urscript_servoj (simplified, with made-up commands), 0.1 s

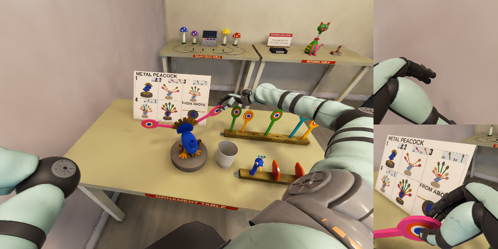R joints 21 85 -33 82 142 -37 15, 499 -460 234, 21 70 -68, 95 -30 -2, 17, tips 13 25 104, 18 54 105, 4 54 105. L joints 79 -10 48 131 -31 -98 89, 408 447 570, 94 29 -20, 32 -93 17, 81, tips 13 10 103, 18 -89 104, 3 -89 105. Torso joints 447. Base. Head -28 43. Camera 67 -42 654, 65 -35 -68, -47 -88 0
right: servoj([0.3715, 1.4812, -0.5711, 1.4276, 2.4843, -0.6480, 0.2621])
right: rq_move(203)
right: set_thumb([0.013, 0.025, 0.104])
right: set_index([0.018, 0.054, 0.105])
right: set_middle([0.004, 0.054, 0.105])
left: servoj([1.3743, -0.1745, 0.8458, 2.2893, -0.5465, -1.7044, 1.5470])
left: rq_move(0)
left: set_thumb([0.013, 0.010, 0.103])
left: set_index([0.018, -0.089, 0.104])
left: set_middle([0.003, -0.089, 0.105])
set_torso([0.447])
set_base([0.000, 0.000, 0.0000])
set_head([-0.4904, 0.7444])

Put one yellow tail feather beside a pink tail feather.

right: servoj([0.3632, 1.4859, -0.5585, 1.4192, 2.5002, -0.6633, 0.2542])
right: rq_move(195)
right: set_thumb([0.013, 0.023, 0.104])
right: set_index([0.018, 0.055, 0.105])
right: set_middle([0.003, 0.055, 0.105])
set_base([0.000, 0.000, 0.0001])
